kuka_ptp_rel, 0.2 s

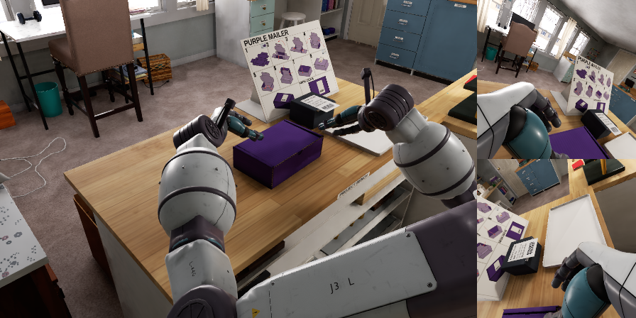R joints 21 7 -17 130 -27 -100 127, 621 -199 111, 81 19 -56, -6 -92 -39, 46, tips 21 23 153, 30 86 155, 6 92 155. L joints 57 39 -48 93 92 -39 30, 740 18 135, -21 -84 -50, -97 24 0, 48, tips 21 -23 154, 30 -90 155, 6 -92 155. Torso joints 531. Base. Camera 105 647 652, 61 -56 -57, -68 -74 0

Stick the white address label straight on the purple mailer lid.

R: PTP_REL {A1 0.05, A2 0.00, A3 0.04, A4 0.00, A5 0.03, A6 -0.03, A7 -0.04}
R: GRIP(29.6)
R: SET_thumb({thumb_x 0.0, thumb_y 6.5, thumb_z 0.0})
R: SET_index({index_x 0.0, index_y -2.5, index_z 0.0})
R: SET_middle({middle_x 0.0, middle_y -7.1, middle_z 0.0})
L: PTP_REL {A1 0.01, A2 0.02, A3 0.01, A4 0.04, A5 -0.01, A6 -0.02, A7 0.05}
L: GRIP(33.7)
L: SET_thumb({thumb_x 0.0, thumb_y -5.8, thumb_z 0.0})
L: SET_index({index_x 0.0, index_y 1.3, index_z 0.0})
L: SET_middle({middle_x 0.0, middle_y 3.6, middle_z 0.0})
